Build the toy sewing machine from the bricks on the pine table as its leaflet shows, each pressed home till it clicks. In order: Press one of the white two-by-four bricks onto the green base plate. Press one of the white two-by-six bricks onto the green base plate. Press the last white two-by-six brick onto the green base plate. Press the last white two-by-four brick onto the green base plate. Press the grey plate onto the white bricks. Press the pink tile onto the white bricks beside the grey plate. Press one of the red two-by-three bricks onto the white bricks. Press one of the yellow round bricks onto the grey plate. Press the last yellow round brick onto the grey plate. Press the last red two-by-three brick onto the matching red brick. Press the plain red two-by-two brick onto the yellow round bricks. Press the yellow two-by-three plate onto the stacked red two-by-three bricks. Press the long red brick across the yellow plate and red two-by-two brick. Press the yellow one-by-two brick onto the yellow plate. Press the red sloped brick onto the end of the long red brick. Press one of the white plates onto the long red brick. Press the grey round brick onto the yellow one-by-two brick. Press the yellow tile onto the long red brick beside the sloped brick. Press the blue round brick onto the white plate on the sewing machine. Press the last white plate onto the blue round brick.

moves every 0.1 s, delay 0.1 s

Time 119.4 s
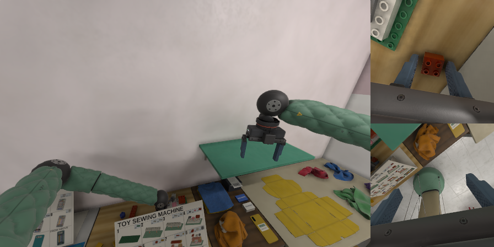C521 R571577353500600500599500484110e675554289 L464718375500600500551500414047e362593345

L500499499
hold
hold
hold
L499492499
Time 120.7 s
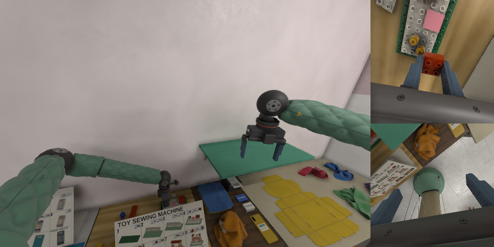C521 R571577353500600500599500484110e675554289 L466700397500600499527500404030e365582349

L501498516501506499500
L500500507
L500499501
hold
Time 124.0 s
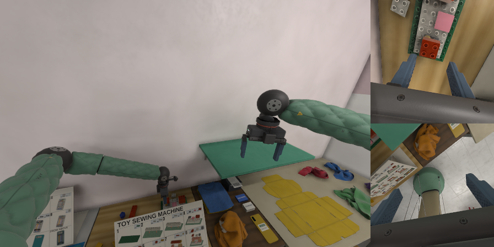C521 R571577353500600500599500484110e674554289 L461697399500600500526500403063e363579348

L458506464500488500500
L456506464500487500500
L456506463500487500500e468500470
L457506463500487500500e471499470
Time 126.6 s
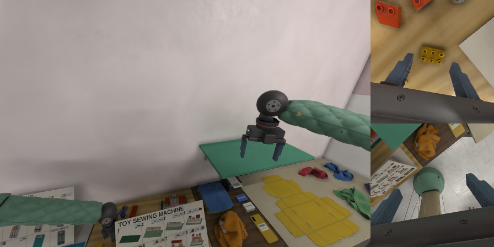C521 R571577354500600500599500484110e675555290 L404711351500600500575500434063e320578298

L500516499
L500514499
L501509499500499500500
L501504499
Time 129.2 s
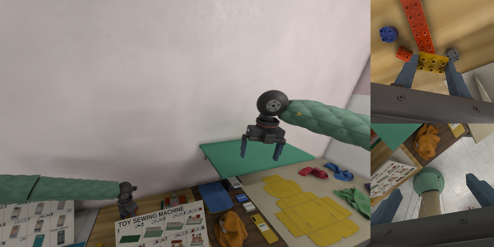C521 R572577353500600500599500484110e675555289 L417702376500600500592500461046e328578312

L553493520500488500500e536509543
L553494521500488500500e541510544
L551494522501488500500e541511540
L554494522501488499500e542511538
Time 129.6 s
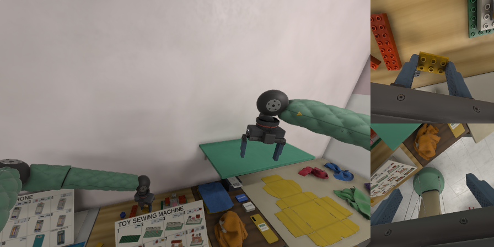C521 R571577353500600500599500484110e675554289 L439699386500600500598500478046e342581329

L554494522500488499500e545512537
L554493522500488500500e547510536
L553493521501488500500e547510533
L553493521501488500500e549510531
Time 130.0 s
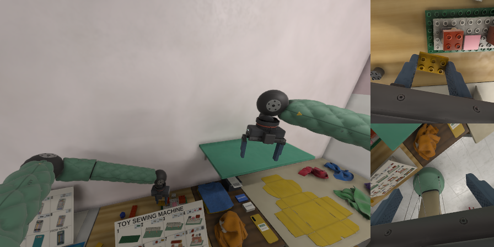C521 R571577353500600500599500484110e675554289 L462697396500600500600500496046e359585344

L551495521500488500500e549511528
L548495520500489500500e549512525
L541498517501491500500e543511520
L531502513501493499500e536511515
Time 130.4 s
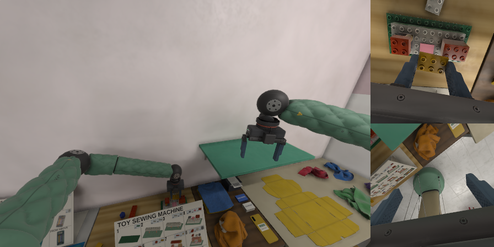C521 R571577353500600500599500484110e674554289 L484696405499600499599501514046e377588355

L520506508501495499500
L511508504500497500500
L503505501
hold
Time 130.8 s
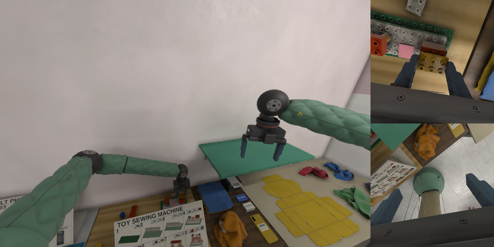C521 R571577352500600500599500484110e674554289 L492699409499600500598501520046e386591359

L499499499
hold
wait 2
L498499499
L497499499
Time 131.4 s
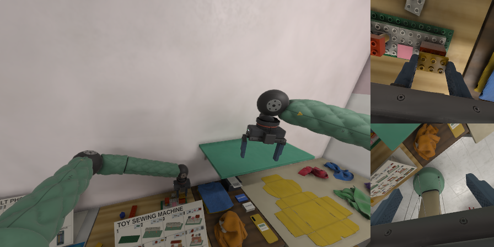C521 R571577353500600500599500484110e674554289 L492699409499600500598501520046e387591359

hold
hold
hold
L499500500
L499503500500499500500
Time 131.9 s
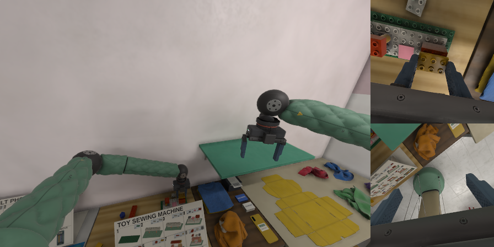C521 R571577353500600500599500484110e674554289 L491699409500600500598501520046e387591359

L500504500
L500503500
L499502499
L498503499
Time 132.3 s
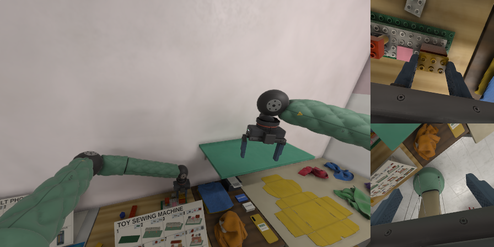C521 R571577353500600500599500484110e674554289 L492701409499600500598501521046e388592359

L499504499
L499505499
L499507499
L499510499
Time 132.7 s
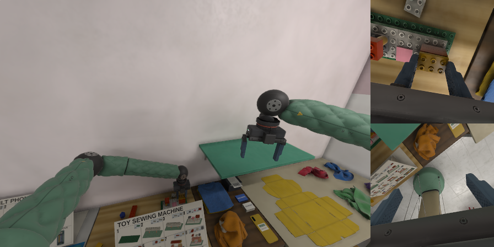C521 R571577353500600500599500484110e674554289 L492702409499600500598501521046e388593360

L499512499
L499512499
hold
hold
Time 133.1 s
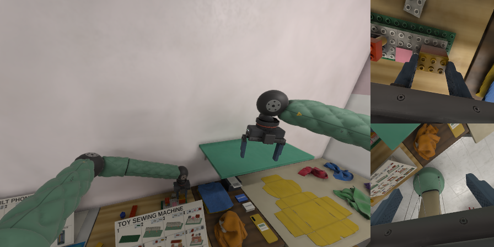C521 R571577353500600500599500484110e674555290 L492703410499600500598501521046e389594360

hold
L498506499e505503501
L498500499e503500501
L499499499e504503501
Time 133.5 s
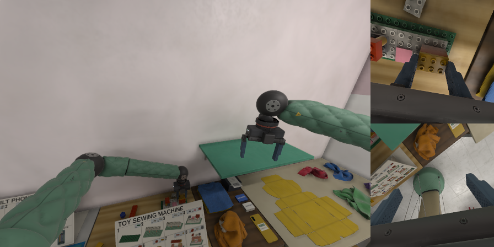C521 R571578354500600500599500484110e674555290 L492703410499600500598501521046e389594361

L499499498501500499510e504503501
L498499497501500499506
hold
L499499498500500500500
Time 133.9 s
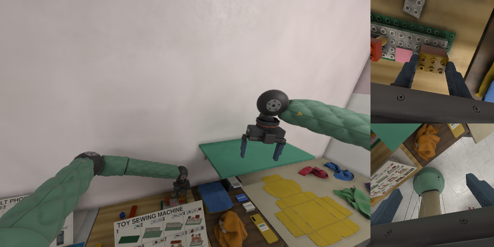C521 R571577353500600500599500484110e674554288 L491703409500600500598500521050e388593359

L500497499
L499492500
L497486499
L487482496
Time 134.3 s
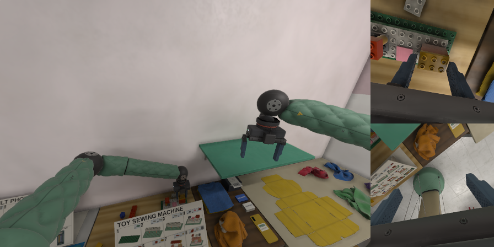C521 R571577353500600500599500484110e674554289 L491702409500600500598500521052e388592359

L474482492500501500495
L459489488500502500500e470493487
L450497485500503500500e465494483
L446502485e464497480
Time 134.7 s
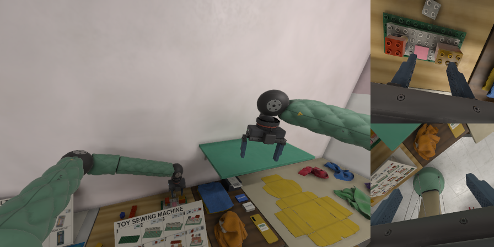C521 R571577352500600500599500484110e674554288 L481696406500600500598500519049e376588355

L445503485500502500500e464497478
L446504484500503500500e465499476
L446504485500503500500e466498475
L446503485499502500500e467496474
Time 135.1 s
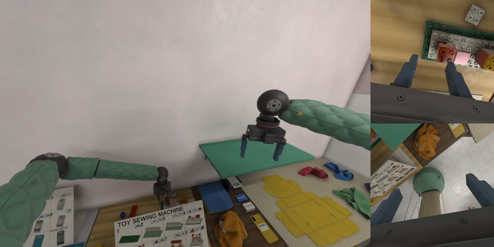C521 R571577353500600500599500484110e675554289 L458697400500600501599500515047e359585344

L447503484499502500500e470497474
L447504484500502500500e471496473
L447504484500503500500e472496472
L449505485e476497474
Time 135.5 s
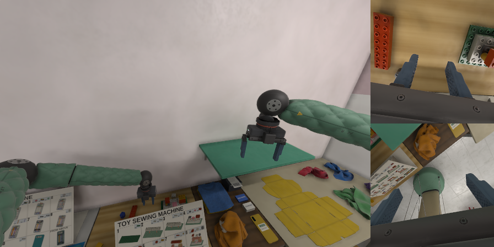C521 R571577353500600500599500484110e675554289 L435700393500600500599500512047e343582330

L451509486500502501500
L463514489500502501500
L473517491
L486517495
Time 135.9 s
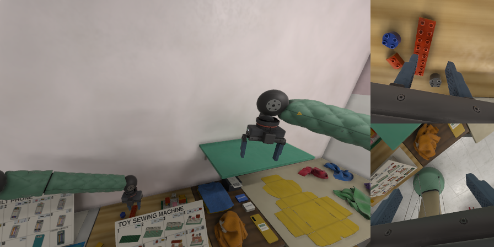C521 R571577353500600500599500484110e675554289 L415704388500600500600500509047e333581318

L493515497
L499507499
hold
hold
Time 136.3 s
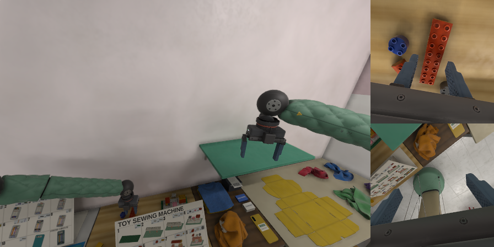C521 R571577353500600500599500484110e675554289 L410711387500600500600500508047e332583317

hold
hold
hold
L502499499500501500500
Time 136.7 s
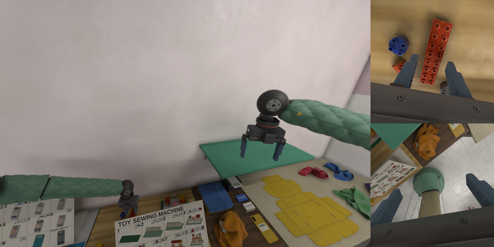C521 R571577353500600500599500484110e675554289 L410710387500600500600500509047e332583317

L503498499
L502498499
hold
hold
L500501499
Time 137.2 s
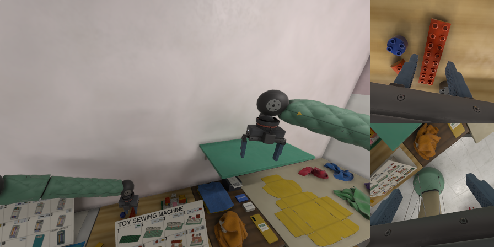C521 R571577353500600500599500484110e675554289 L411710387500600500600500508047e332583317

L500505499
L501510499
L501514499e510507511
L501512499e510506511
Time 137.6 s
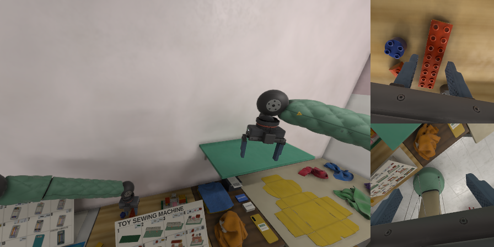C521 R571577353500600500599500484110e675554289 L411714387500600500600500508047e333585318

L501507499
hold
hold
L500498499500500500470
